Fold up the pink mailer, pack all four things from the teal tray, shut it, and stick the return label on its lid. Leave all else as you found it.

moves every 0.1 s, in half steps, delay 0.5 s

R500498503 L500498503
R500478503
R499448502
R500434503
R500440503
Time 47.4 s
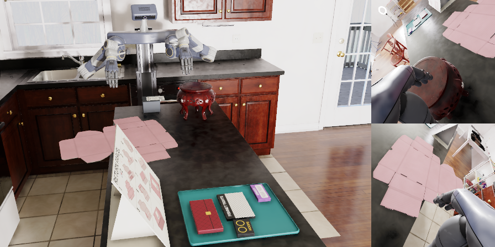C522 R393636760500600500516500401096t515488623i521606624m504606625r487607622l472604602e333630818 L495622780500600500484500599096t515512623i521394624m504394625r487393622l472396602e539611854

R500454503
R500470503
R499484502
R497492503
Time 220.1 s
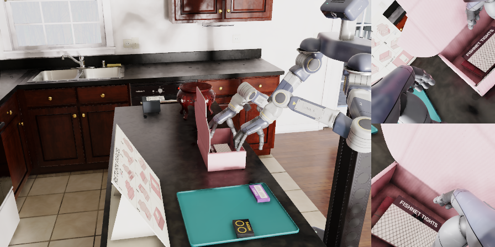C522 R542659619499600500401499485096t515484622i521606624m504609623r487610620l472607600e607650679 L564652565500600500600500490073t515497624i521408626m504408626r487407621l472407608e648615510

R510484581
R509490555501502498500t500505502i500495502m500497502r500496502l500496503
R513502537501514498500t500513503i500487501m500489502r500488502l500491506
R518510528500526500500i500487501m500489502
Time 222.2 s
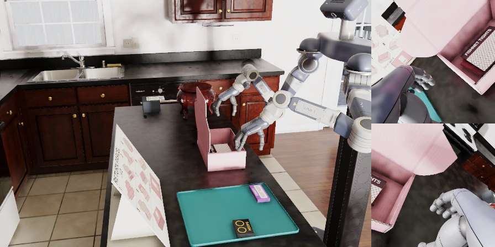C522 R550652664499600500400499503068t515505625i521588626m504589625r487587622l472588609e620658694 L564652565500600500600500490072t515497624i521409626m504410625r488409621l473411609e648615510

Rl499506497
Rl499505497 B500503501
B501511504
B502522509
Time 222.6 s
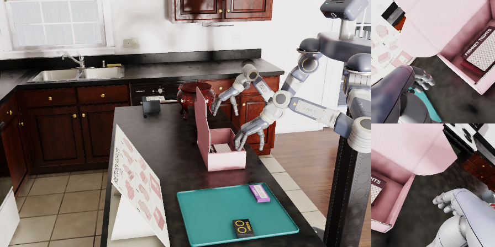C522 R550652664499600500400499503096t515490624i521605624m504606626r487604622l473597606e620658694 L564652565500600500600500490072t515497624i521409626m504410625r488409621l473411609e648615510

B502533514
B503543517
B503550520
B504555522
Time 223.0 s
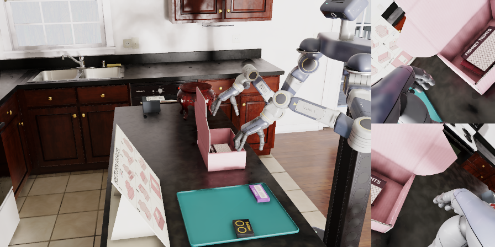C522 R550652664499600500400499503096t515488623i521606624m504606626r487607622l472602603e620658691 L565652565500600500600500490072t515497624i521409626m504410625r488409621l473411609e648615508

B504558523
B504559523
B503558523
B503554522
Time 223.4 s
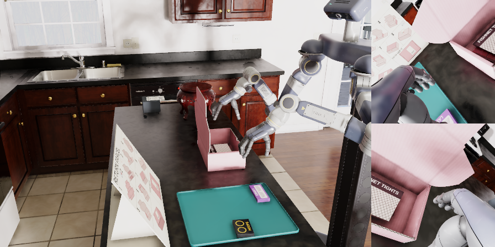C522 R550652642499600500400499499096t515488623i521606624m504606626r487607622l473601604e618658670 L569652543500600500600500495072t515497624i521409626m504410625r488409621l473411609e657615489

B503549521
B503543518
B502534514
B501524509
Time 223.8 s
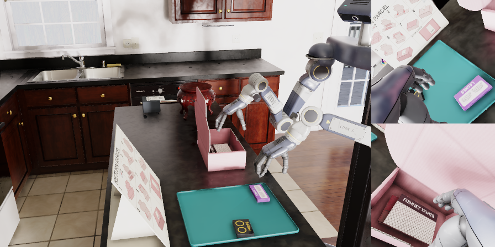C522 R552652606499600500400499491096t515488623i521606624m504606626r487607622l473601604e619658640 L578652509500600500600500502072t515497624i521409626m504410625r488409621l473411609e670615461

R501500508498500499500 B501513505
hold
hold
hold
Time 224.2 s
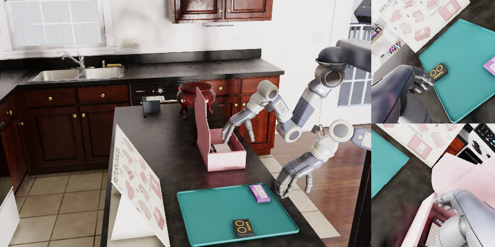C522 R557651577499600501401499485096t515488623i521606624m504606626r487607622l473601604e620658617 L588652482500600501600500508072t515497624i521409626m504410625r487409621l473411609e681615442

hold
R504498495
hold
hold
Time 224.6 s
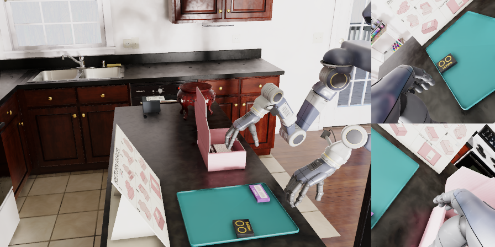C522 R558651570500600500401500484096t515488623i521606624m504606626r487607622l473601604e621658613 L591652476500600501600500509072t515497624i521409626m504410625r487409621l473411609e683615438

hold
hold
hold
hold
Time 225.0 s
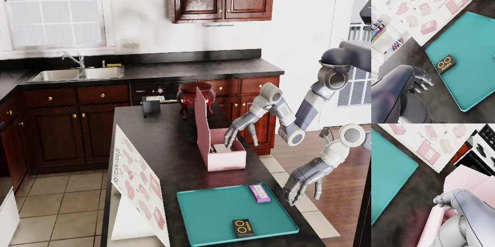C522 R558652571500600500401500484096t515488623i521606624m504606626r487607622l473601604e620658613 L590652477500600500600500509072t515497624i521409626m504410625r487409621l473411609e683615438

hold
hold
hold
hold
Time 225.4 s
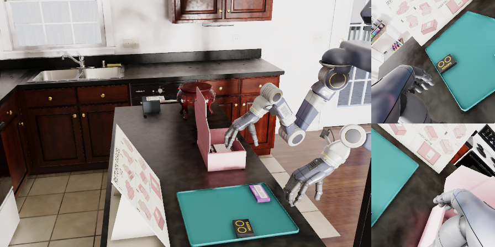C522 R558652571500600500401500484096t515488623i521606624m504606626r487607622l473601604e620658613 L590652477500600500600500509072t515497624i521409626m504410625r487409621l473411609e683615438

hold
hold
hold
hold
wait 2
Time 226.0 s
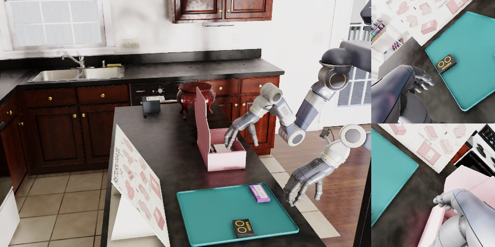C522 R558652571500600500401500484096t515488623i521606624m504606626r487607622l473601604e620658613 L590652477500600500600500509072t515497624i521409626m504410625r487409621l473411609e683615438

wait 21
R517498454t500511501i500490501m500493499r500493500l500493503 L450498507
R531496406t500516501i500485501m500488499r500488500l500489505 L399496515
R534498388t500515501i500486501m500488500r500488500l499494503 L379496517e386480527
R532498389t500505500i500495500m500487501r500488500l499497501 L379498517e394476534
R535502399t500504500i500495500m500494500r500495500 L387498517e403480542
R535508412m500495500r500495500 L398504516e415488546
R528528435t500505500i500499500m500501500 L423522514
R516546459t500509500i500497500m500498500 L450542510
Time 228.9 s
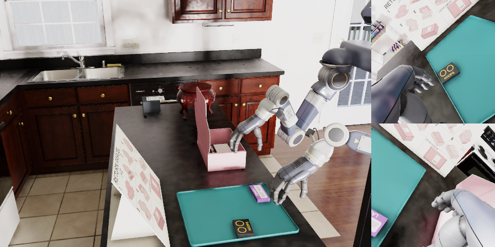C522 R563651555500600500401500484076t515502624i521592625m504596625r487596622l473591609e617655606 L573651479501600500600499509072t515497624i521409626m504410625r487409621l473411609e666612442

R507560482498502499500t500502500i500498500m500499500 L475560505
R503564497t500498500i500499500m500498500 L493568502
R503552503i500501500 L500554503
R503532503 L502534501499500502500e501512506
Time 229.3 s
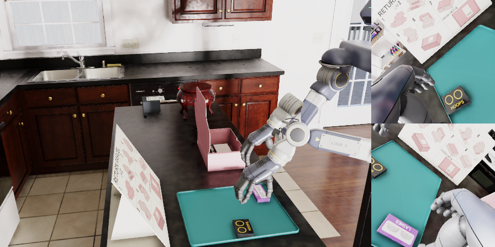C522 R569655535500600500401500484066t515506624i521587625m504588625r487588622l472590609e614653596 L550654482501600500600499509072t515497624i521409626m504410625r487409621l473411609e648610451

R500514503 L503516503
R500504503
hold
hold
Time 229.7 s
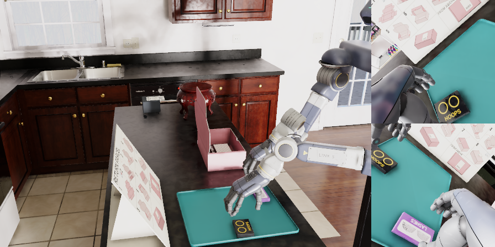C522 R570667532501600500401501485063t515508624i521586625m504587625r487588622l472590609e621657599 L547667482501600500600499509072t515497624i521409626m504410625r487409621l473411609e646616455

hold
hold
R502526501 L501526496
R503552503 L501552490
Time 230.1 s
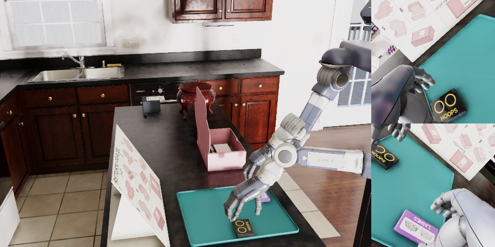C522 R570670532501600500401500485064t515507624i521587625m504587625r487588622l472590609e622658599 L547669482500600500600500509072t515497624i521409626m504410625r487409621l473411609e646617455

R503556503 L502556491
R502546501 L501546496
R502532501 L503530500
R502518504 L502516501
R499506504 L502506501e496498502
R497504503500500500500 Lt500495500i500503500m500504500r500504500l499502500e497496500
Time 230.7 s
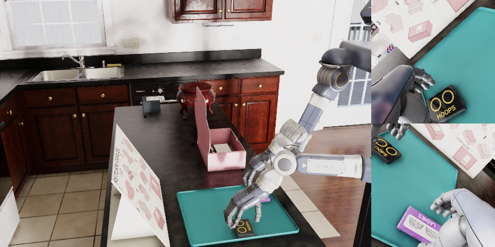C522 R570678532501600500401501485064t515507624i521587625m504587625r487588622l472590609e626660601 L547678481501600500600499509072t515497624i521409626m504410625r487409621l473411609e647621456

Lt500494500m500505500r500505500l499503500
R499504502 Li500504500r500505500l499502500
Rm500502501 Lt500495500i500504500m500505500r500505500l499499499
Rt500501500m500503501 Lt500495500i500504500m500505500r500505500l499497498
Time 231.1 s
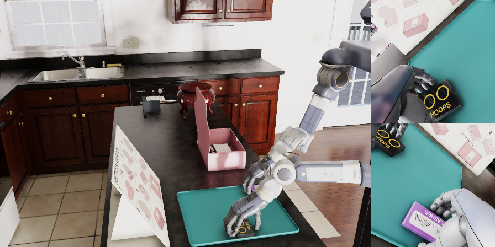C522 R570683532500600500401500485064t515507624i521587625m504586625r487588622l472590609e628661602 L547683480500600500600500509072t515497624i521409626m504410625r487409621l473411609e647623457

Lt500495500i500504500m500505500r500505500l499496498
Rt499501500 Lt500495500i500505500m500505500r500505500l499492498
Rm500504501 Lt500495500m500504500r500505500
Lt500495500i500505500m500504500r500505500
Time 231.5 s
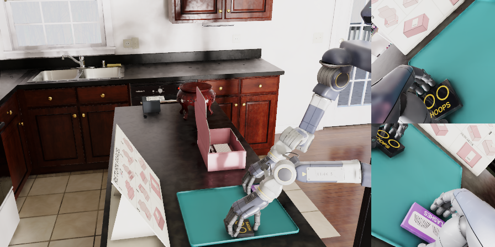C522 R569683532500600500401500485065t515506624i521587625m504585625r487588622l472590609e628661602 L547683480500600500600500509063t515492624i521412626m504415625r488415621l473418611e647623457

Rm500505501 Lt500500501i500505500m500499500r500501500
Li500505500r500499500
Rt500501500 Li500505500
Lt500501499i500505500
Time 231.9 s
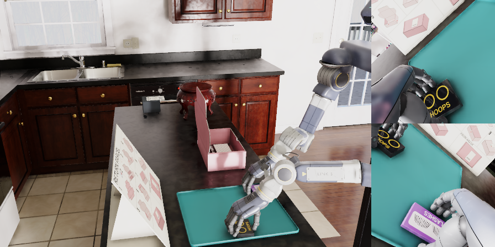C522 R569683532500600500401499485064t515506624i521587625m504585625r487588622l472590609e628661602 L547683480500600500600500509055t515488624i521415625m504420625r488421622l473412610e647623457

Rm499505501 Lt500499499i500501500
Lt500494499i500503500m500502500r500501500
Lt501488500i500504500m500503500
R500504503t500505500i500496500m500498501r500496500l500495500 Lt500488499i500506499r500502500
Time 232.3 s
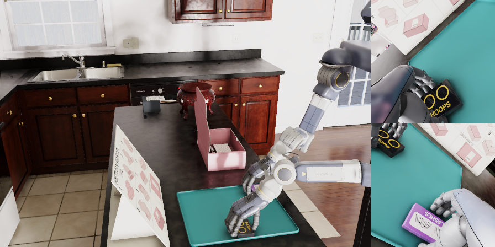C522 R569683532499600500401499485065t515507624i521587625m504586625r487588622l472590609e628661602 L547682480500600500600500509053t515488625i521420625m504420625r487421622l472410609e647622457

Ri500495500m500496500r500495500l500494500 L502500501t500489499i500508499m500504500
Rt500505500i500495500m500495500r500495500l500495500 L502496501t500489499
R502502504t500504500i500495500m500495500r500495500l500495500 L502484501m500504499
R503496503i500495500m500495500r500495500l500494500 L502468501r500502500
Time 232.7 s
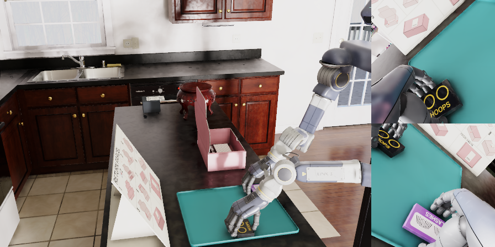C522 R569683532499600500401499485065t515507624i521587625m504587625r487588622l472590609e628661602 L547683480500600500600500509052t515488624i521421626m504420625r487421622l472410609e647623457

R503484503t500504500i500495500m500495500r500495500e486494501 L503446503
R503470503t500504500i500495500m500495500r500495500l500495500 L503428503
R505448504t500504500i500495500m500495500r500495500l500494500 L502410501500498500500e493458486
R507428501500498500500t500504500i500495500m500495500r500495500l500494500 L507402501500494500500e494452485
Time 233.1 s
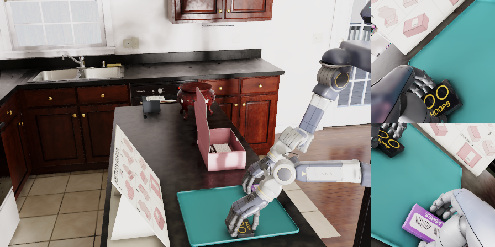C522 R569683532500600500401500485056t515511624i521581625m504584625r487582622l472582609e628661602 L547681480500600500600500509050t515486624i521421625m504421625r487421622l472410609e647622457

R504410501500496500500t500504500i500495500m500495500r500495500l500495500 L524412499500492500500e507458480
R505402507500496500500t500504500i500495500m500495500r500495500l500495500 L545432499500492500500
R508412525500494500500t500504500i500495500m500495500r500495500l500495500 L573458496500488500500
R513432547500492500500t500505500i500495500m500495500r500495500l500495500 L599480494500486500500
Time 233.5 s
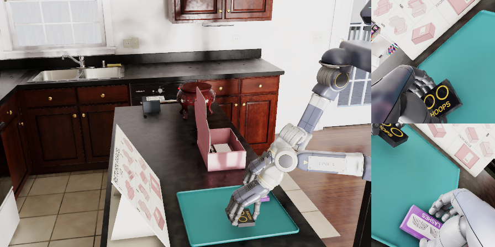C522 R569678532500600500401500485046t515516624i521575625m504578625r487576622l472576609e626660602 L547669480500600500600500510050t515487625i521421625m504421625r487422622l472410609e647618455

R518460578500492500500t500505500i500495500m500495500r500495500l501495500 L612494494501486498500e575512463
R522484602501490498500t500505500i500495500m500495500r500495500l501495500 L616500495501484498500e579510467
R525498614501490498500t500505500i500495500m500495500r500495500l500495500 L610504496498486499500e577514476
R525500614500490500500t500505500i500494500m500495500r500494500l500495500 L599504497498488499500e571514484
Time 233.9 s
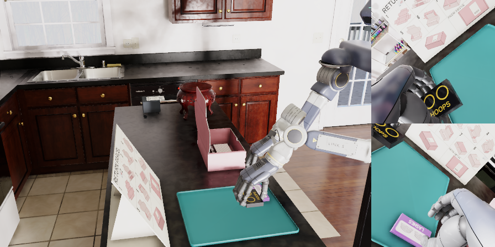C522 R570656535500600500402500482034t515521624i521568625m504571625r487569622l472568609e616654598 L556652479500600500598501517050t515487625i521421625m504421625r487422622l472410609e652610448

R524502609500488500500t500505500i500494500m500495500r500494500l500495500 L574504499501490498500e553510489
R522502599501490498500t500505500i500494500m500495500r500494500l500495500 L548502498501494498500
R515502575501494498500t500505500i500494500m500495500r500494500l500495500 L523502498500498497500
R510502547500496500500t500505500i500494500m500495500r500494500l500496500
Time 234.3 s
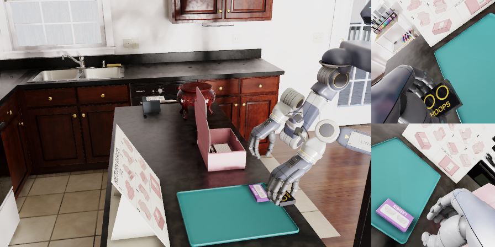C522 R575651555500600500403500475021t515527624i521562626m504564625r487563622l473562609e622659607 L581651477499600500596501528050t515487625i521421625m504421625r487422622l472410609e671613440

R505502522t500505500m500495500
R502500507t500505500m500494500
Rt500505500
Rt500506500
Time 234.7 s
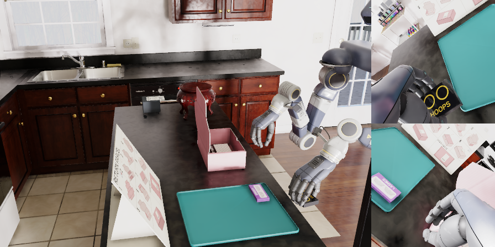C522 R579651576500600499405500468009t515533625i521555626m504558625r487555622l472556609e635664614 L592651477500600500594501533050t515487625i521421625m504421625r487422622l472410609e679614439

Rt500503499i500498499m500499499
Rt500506498i500496499m500498499
Rt500504499i500497499
Rt500505499i500497499
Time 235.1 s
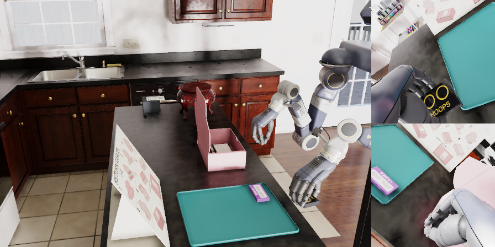C522 R580652578500600499406500467000t515538625i521551626m504552626r487551622l472553609e637664614 L592652477500600500594500533050t515487625i521421625m504421625r487422622l472410609e679614439

R499502486t500501499i500500499m500503500r500503500l499502501
R490506455500504500500t500488500i500512501m500516502r499512501l496514502
R485508433502508501500t501477501i501527501m500527502r500523501l499525501
R486510429502510501500t500471500i500526500m500528500r501525500l502527499
R485510430500508500500i499516499m500517499
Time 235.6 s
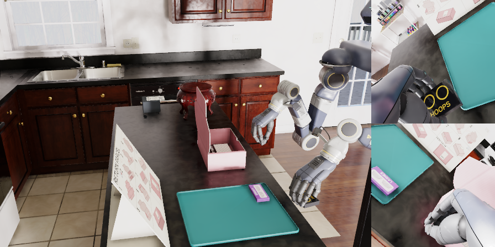C522 R580652578500600499406500467000t515541625i521551626m504550625r487551622l472553609e637664614 L592652477500600500594500533050t515487625i521421625m504421625r487422622l472410609e679614439

R485508430498508499500i499510499m500509499r500510499l502510498 L503498503
R488508430499508502500r500507499
R487508432499508502500l500502500e461482475
R487510432499508502500r500502500
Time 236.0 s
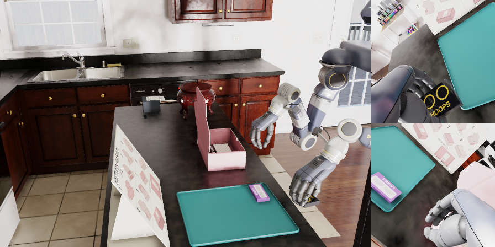C522 R577653568500600500404500471029t515526625i522569627m504570627r487568623l470572611e631663612 L592652477500600500594500533050t515487625i521421625m504421625r487422622l472410609e679614439

R485512433500508500500
R489516441500508500500
R492522454497506500500
R493530468497504500500
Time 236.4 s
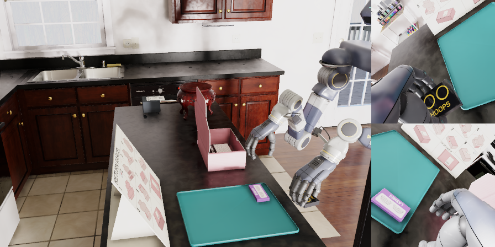C522 R574656552500600500403500477058t515510624i521583626m504583626r488583622l472586609e623659606 L592652477500600500594500533050t515487625i521421625m504421625r487422622l472410609e679614439

R495536481
R499538492500502500500
R501534498
R502526501
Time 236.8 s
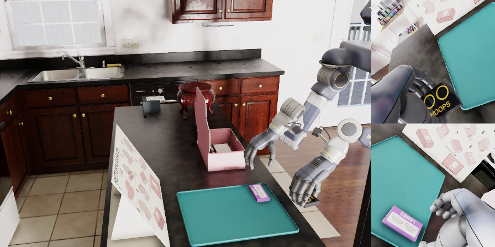C522 R571659537500600500401500483059t515510624i521584626m504583626r488584622l472586609e618656599 L592652477500600500594500533050t515487625i521421625m504421625r487422622l472410609e679614439

R502518504
R502510504
hold
Lt499488499r501503499
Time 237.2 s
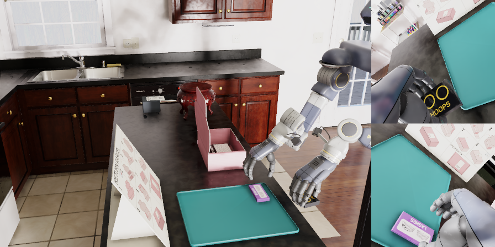C522 R569667533501600500401501485059t515510624i521584626m504583626r488584622l472586609e620657599 L592651477500600500594500533050t515487625i521421625m504421625r487422622l472410609e679614439

hold
hold
R502526501
R502550501
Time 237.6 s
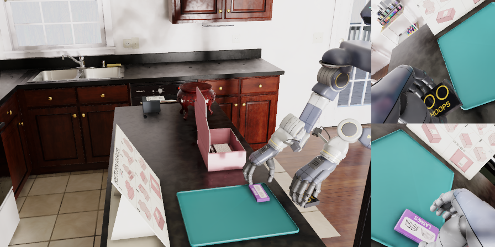C522 R570671533500600500401500485059t515510624i521584626m504583626r488584622l472586609e622658600 L592652477500600500594500533050t515487625i521421625m504421625r487422622l472410609e679614439

R500552503 Lr500501500
R500542503
R502528501
R502516501
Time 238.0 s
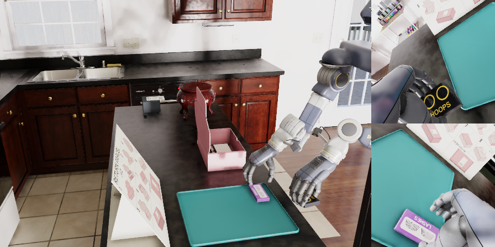C522 R569671533500600500401500485059t515510624i521584626m504583626r488584622l472586609e623659601 L592652477500600500594500533050t515487625i521422625m504422625r488422621l472410609e679614439

hold
R503506503m501501500
hold
Rm501501500
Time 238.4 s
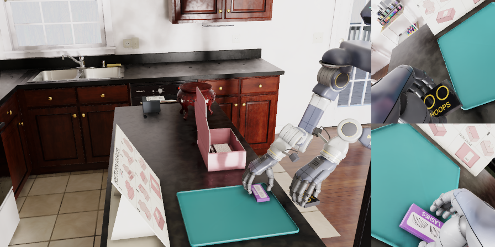C522 R569682533501600500401501485059t515510624i521584626m504583626r488584622l472586609e628661603 L592652477500600500594500533050t515487625i521422625m504422625r488422621l472410609e679614439

Rt500505500i500497499m500496500r500496500l500496500
Rt500506500i500496500m500495500r500495500
Ri500495500r500495500l500496500 Lt501488499
Rt500505500i500495500m500495500r500495500l500496500
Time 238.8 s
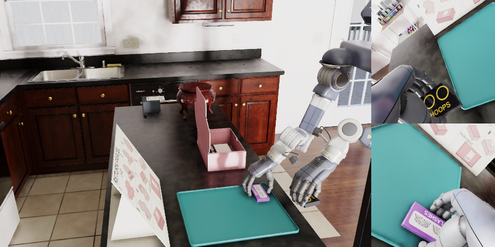C522 R569683533499600500401499485058t515510624i521583626m504583625r488584622l472586609e628661603 L592651477500600500594500533050t515487625i521422625m504422625r488422621l472410609e679614439

Rt500505500m500495500r500495500l500496500
Ri500495500m500495500r500495500l500496500
Rt500505500i500495500m500496500r500495500l500496500
Rt500499500i500495500m500501500r500494500l500496500
Ri500495500r500500499l500496500
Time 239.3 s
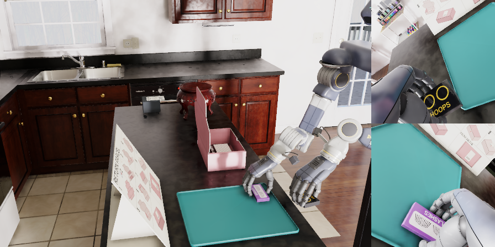C522 R569683533500600500401500485052t515513624i521580625m504579625r488579622l472582609e628661603 L592652477500600500594500533050t515487625i521422625m504422625r488422621l472410609e679614439

Ri500495500l500496500
Rt500501500i500495500l500496500
Ri500495500l500495500
Ri500494500l500495500
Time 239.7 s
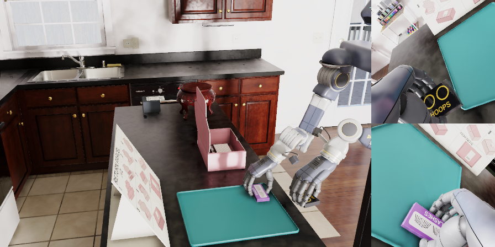C522 R569683533500600500401500485047t515514624i521577625m504575625r488574622l472577609e628661603 L592652477500600500594500533050t515487625i521422625m504422625r488422621l472410609e679614439

R505506504501498498500t500503500i500498500r500501500l500501500
Rt501508500i500496499m500499500r500500501
Rt501513499i500494499m500497500r500499500
Rt501515498i500492498m500497499
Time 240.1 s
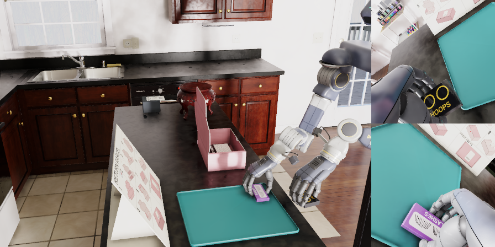C522 R569683533499600499401499485048t515513624i521575626m504576625r488574621l472571609e628661603 L592652477500600500594500533050t515487625i521422625m504422625r488422621l472410609e679614439

R503506503i500492498r500498500
Rt501514498i500490498m500496499l500499500
Rr500498500
hold
